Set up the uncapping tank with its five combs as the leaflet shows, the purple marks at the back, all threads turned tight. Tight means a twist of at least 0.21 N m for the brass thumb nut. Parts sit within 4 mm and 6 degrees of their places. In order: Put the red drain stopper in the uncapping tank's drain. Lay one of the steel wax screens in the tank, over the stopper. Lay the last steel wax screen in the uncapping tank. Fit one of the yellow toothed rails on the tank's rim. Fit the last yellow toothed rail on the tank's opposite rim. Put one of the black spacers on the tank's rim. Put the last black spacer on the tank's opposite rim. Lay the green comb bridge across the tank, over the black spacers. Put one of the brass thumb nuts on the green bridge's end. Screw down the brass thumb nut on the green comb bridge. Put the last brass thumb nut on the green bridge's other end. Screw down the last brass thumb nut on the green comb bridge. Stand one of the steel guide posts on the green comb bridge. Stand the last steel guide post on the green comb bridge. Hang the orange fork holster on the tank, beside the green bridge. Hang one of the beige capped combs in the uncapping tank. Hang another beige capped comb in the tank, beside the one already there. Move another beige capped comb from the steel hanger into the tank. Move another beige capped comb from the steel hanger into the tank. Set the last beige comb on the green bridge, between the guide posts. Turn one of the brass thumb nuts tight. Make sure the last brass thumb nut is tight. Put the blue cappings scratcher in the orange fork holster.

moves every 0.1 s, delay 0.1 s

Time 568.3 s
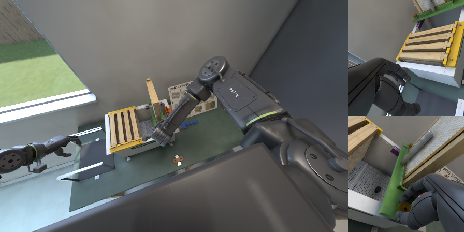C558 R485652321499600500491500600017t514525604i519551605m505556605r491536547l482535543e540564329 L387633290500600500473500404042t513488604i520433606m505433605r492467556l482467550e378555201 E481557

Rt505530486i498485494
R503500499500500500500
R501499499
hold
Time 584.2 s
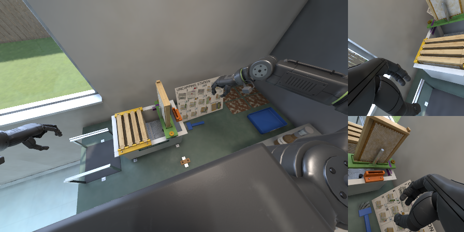C558 R557605349501600500418500558025t513521604i520558605m505558605r491534556l482533550e627552277 L387605289500600500474500403042t513488604i520433606m505433605r492467556l482467550e382545191 E481557

B466479500
B479487500
hold
hold
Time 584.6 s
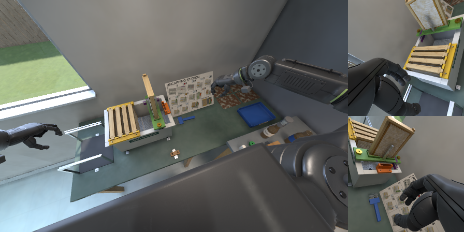C557 R554605351499600501418499558025t513521604i520558605m505558605r491534556l482533550e619552285 L385604291499600500474500403042t513488604i520433606m505433605r492467556l482467550e375547198 E481557

hold
hold
hold
hold
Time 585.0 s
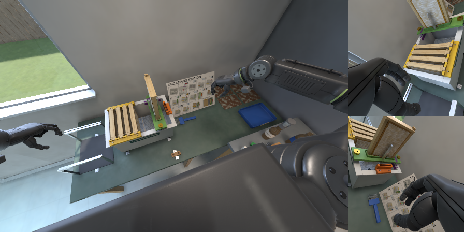C558 R556605350501600500418500558025t513521604i520558605m505558605r491534556l482533550e624552280 L386606289500600500474500403042t513488604i520433606m505433605r492467556l482467550e380546194 E481557

hold
hold
hold
hold
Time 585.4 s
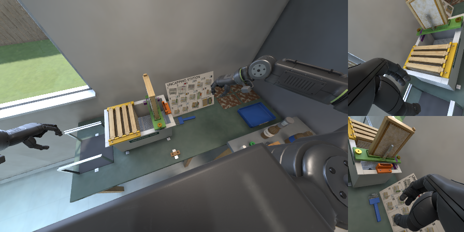C557 R555605351500600501418500558025t513521604i520558605m505558605r491534556l482533550e622552282 L386605290500600500474500403042t513488604i520433606m505433605r492467556l482467550e378546196 E481557

hold
hold
R502500498 L502500498
R501505499e499505501 L501504499e500506501
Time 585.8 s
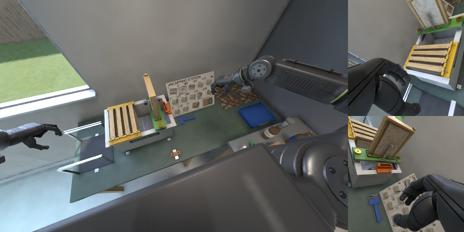C557 R556605350500600501418500558025t513521604i520558605m505558605r491534556l482533550e622552281 L386605290500600500474500403042t513488604i520433606m505433605r492467556l482467550e378546195 E481557

R500512500e499512501 L500512500e500513501
R499519500e500520501 L499519500e500520500
R500525499e500524501 L500526499e500525500
R500531498e500526501 L500531498e500527501
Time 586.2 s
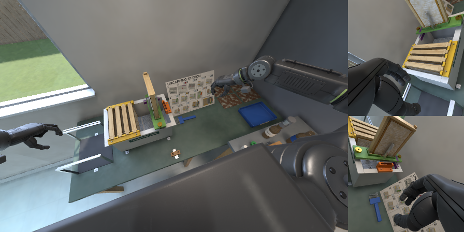C558 R555606351500600500418500558025t513521604i520558605m505558605r491534556l482533550e622553282 L386606290500600500474500403042t513488604i520433606m505433605r492467556l482467550e378548195 E481557

R501531498e500526501 L501531498e500528501
R501528499e500527501 L501528499e500528501
R501526499e500527501 L501526499e500528501
R500525499e500527501 L500525499e500527500
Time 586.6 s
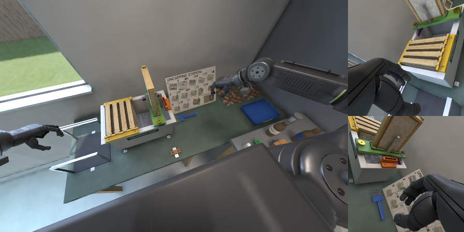C557 R555607351500600500418500558025t513521604i520558605m505558605r491534556l482533550e622553282 L386607290500600500474500403042t513488604i520433606m505433605r492467556l482467550e378548196 E481557

R500526499e500527501 L500526499e500527500
R500527499e500528501 L500527499e500528501
R500527499e500528501 L500526499e500528500
R500527499e500528500 L500527499e500528500
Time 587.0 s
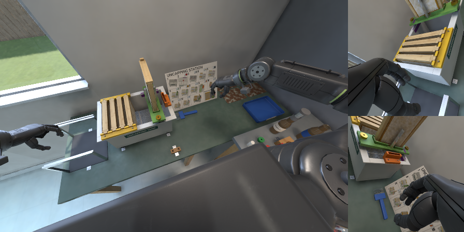C557 R555607350500600500418500558025t513521604i520558605m505558605r491534556l482533550e622553282 L386607290500600500474500403042t513488604i520433606m505433605r492467556l482467550e378548196 E481557

R501526499e500527500 L500526499e500528500
R501524499e500527500 L501524499e500527500
R501518499e500525500 L501518499e500525499
R500510499e500517500 L501511499
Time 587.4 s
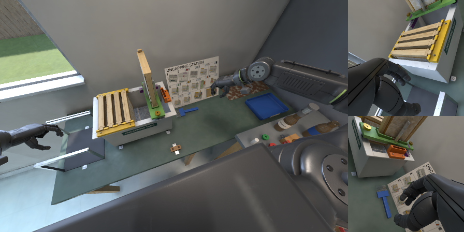C558 R555606350500600501418500558025t513521604i520558605m505558605r491534556l482533550e622553282 L386606290500600500474500403042t513488604i520433606m505433605r492467556l482467550e378547195 E481557

L500504499
hold
hold
hold
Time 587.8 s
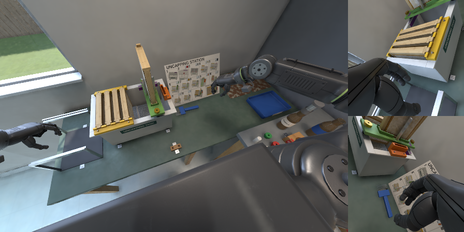C557 R555605351500600501418500558025t513521604i520558605m505558605r491534556l482533550e622552282 L386605290500600500474500403042t513488604i520433606m505433605r492467556l482467550e378546195 E481557

R499501499t500499501i500501500m500501500
R492500497500503500500t500493501i500507500m500507500
R483500494500507500500t500493500
R469499491500512500500
R457499488500516500500m500502500
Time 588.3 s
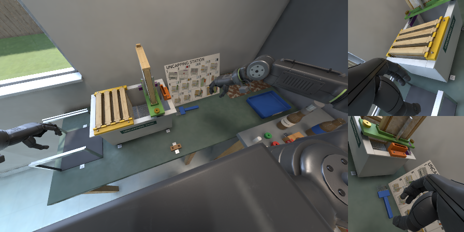C558 R552605349500600500421500562036t513515605i520564605m505564605r491534556l482533550e621551284 L386605290500600500474500403042t513488604i520433606m505433605r492467556l482467550e378546195 E481557

R449498486500518500500
R445498486500520501500e478492542
R444498485500521501500e469489548
R443498485501522501500e460488555
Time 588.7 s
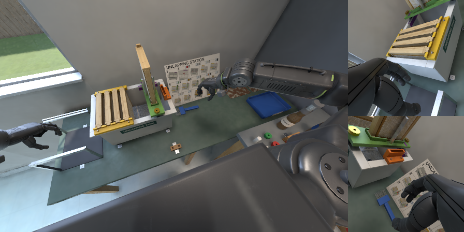C557 R534605345501600500437501578039t513514604i520565605m505565605r491534556l482533550e614549298 L386605290500600500474500403042t513488604i520433606m505433605r492467556l482467550e378546195 E481557

R444498485501522501500
R444498485500522501500
R443498485500521501500e431488554
R443499484500521501500e420478549
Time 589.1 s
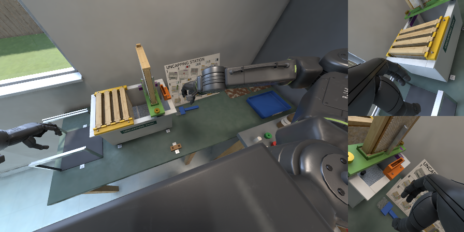C558 R513604340501600500460500592039t513514604i520565605m505565605r491534556l482533550e594545318 L386605290500600500474500403042t513488604i520433606m505433605r492467556l482467550e378546195 E481557

R443498485500521501500e412467539
R445498485500521500500e405457526
R447498485500521500500e406456513
R452499486501519500500e412460501
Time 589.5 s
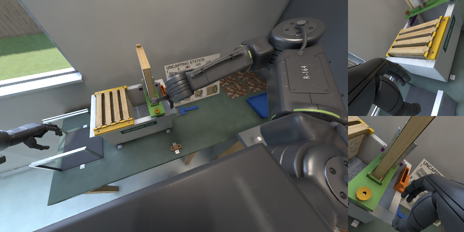C558 R493604334500600500485500599039t513514604i520565605m505565605r491534556l482533550e562532328 L386605290500600500474500403042t513488604i520433606m505433605r492467556l482467550e378546195 E481557

R466506490500513500500e435474496
R483512494e460485495
R496510498500502501500e482494497
hold
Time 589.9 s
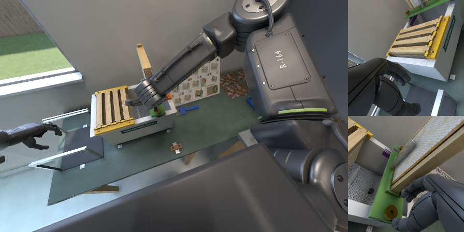C557 R482607331501600500500500600039t513514604i520565605m505565605r491534556l482533550e545525327 L386605290500600500474500403042t513488604i520433606m505433605r492467556l482467550e379546195 E481557

R502501500
hold
hold
R500504499e497500500
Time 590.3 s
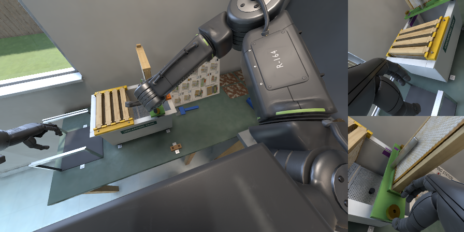C558 R481607331500600500500500600039t513514604i520565605m505565605r491534556l482533550e544525327 L386605290500600500474500403042t513488604i520433606m505433605r492467556l482467550e379546195 E481557

R500509499e492500499
R501513499e490500499
R501515499e489501499
R501514499e489500499
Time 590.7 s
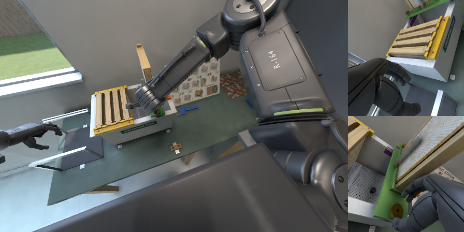C558 R481611331500600500500500600039t513514604i520565605m505565605r491534556l482533550e541525327 L386605290500600500474500403042t513488604i520433606m505433605r492467556l482467550e379546195 E481557

R501512499e489499498
hold
hold
R502500500
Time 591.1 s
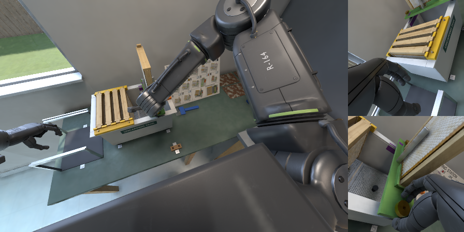C558 R481615331500600500500500600039t513514604i520565605m505565605r491534556l482533550e538524326 L386605290500600500474500403042t513488604i520433606m505433605r492467556l482467550e379546195 E481557

hold
hold
hold
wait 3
R502499500
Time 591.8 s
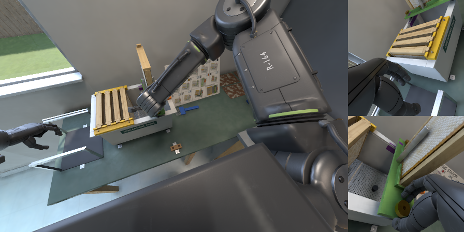C558 R481615331500600500500500600039t513514604i520565605m505565605r491534556l482533550e538524326 L386605290500600500474500403042t513488604i520433606m505433605r492467556l482467550e379546195 E481557

hold
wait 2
Rt500503500i500497500m500497500
Rt500505500i500495500m500495500
Rt500505500i500495500m500495500
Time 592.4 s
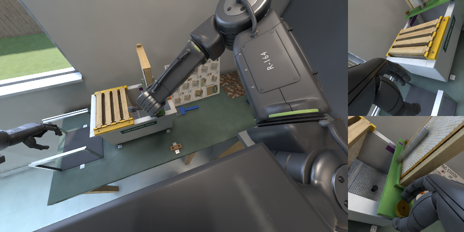C558 R481615332500600500500500600034t513516604i520562605m505562605r491534556l482533550e538524326 L386605290500600500474500403042t513488604i520433606m505433605r492467556l482467550e379546195 E481557

Rt500504500i500495500m500495500
Rt500504500i500495500m500495500
Ri500495500m500495500
Rt500503500i500494500m500495500
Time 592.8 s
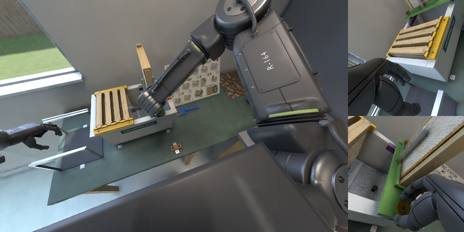C558 R481615332500600500500500600024t513521604i520556606m505557606r491534556l482533550e538524326 L386605290500600500474500403042t513488604i520433606m505433605r492467556l482467550e379546195 E481557

Rt500499500i499496500m500500499
Rt501511497i499494498m500494497r500500499l501500499
Rt502524492i498489496m499488495r500500497l501500498
R502500499500501500500t502525491m499487495
R502499499500507500500t502522493m499489496l501500498
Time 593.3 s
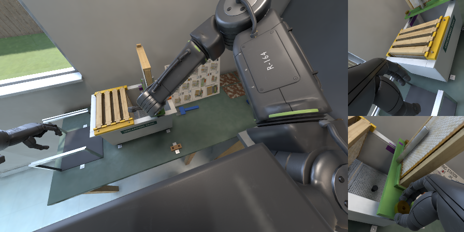C558 R481615332500600500500500600019t513523604i520554605m505556605r491534554l482533548e538524326 L386605290500600500474500403042t513488604i520433606m505433605r492467556l482467550e379546195 E481557

R502499499500513500500t502522492i498489496m500487495r500500498l501500498
R502499499500517500500t502523492i498488496r500500498
R502499499500519500500t504526490i497487495m500486494r500500498l500500498e484499496
R502500499500519500500t505529488i497485495m499484493r500500498l500500498e479493493
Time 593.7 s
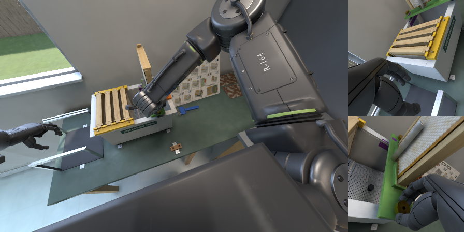C558 R481615331500600500518500598019t510523604i521553605m505556605r492534551l483533546e535525326 L386605290500600500474500403042t513488604i520433606m505433605r492467556l482467550e379546195 E481557

R502499499500520500500t507531486i497484494m499483492r500500498e477489490
R503499499500520500500r500500498l500501498e478490490
R503499499500519500500t510530486i496485494r500501498
R503499499500515500500t511530487e488497495
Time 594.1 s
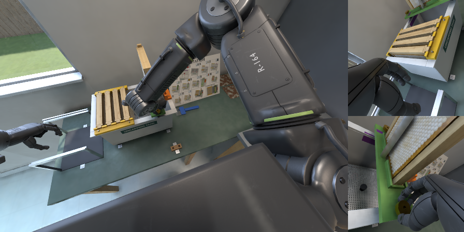C558 R482615332500600500541500591017t507525603i523552605m504556605r492534549l482534544e528522323 L387605290500600500474500403042t513488604i520433606m505433605r492467556l482467550e379546195 E481557

R503499499500511500500
R503499499500509500500t514530486r500501499l500501499e491497495
R502499499500507500500
R502499499500507500500t515531486i496484493m500484493r500501499e492498496
